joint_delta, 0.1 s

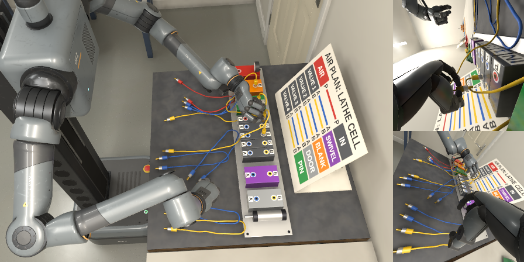R joints -15 60 7 121 84 -68 -39, 435 -348 136, -1 0 -100, 57 82 -1, 39, tips 17 9 116, 27 84 117, 6 44 75, -13 40 67. L joints 36 30 -61 74 4 14 -18, 668 -38 117, 85 -34 -41, 23 93 -30, 2, tips 17 -31 108, 25 -55 110, 6 -45 63, -14 -43 56. Torso joints 722. Base. Camera 451 -737 1137, -2 54 -84, 100 -4 -5

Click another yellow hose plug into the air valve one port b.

R501500499499500500500501t500500500i500500500m500500500r500500500 L498495500493500502497498t504489495i499512491m500500500r500500499
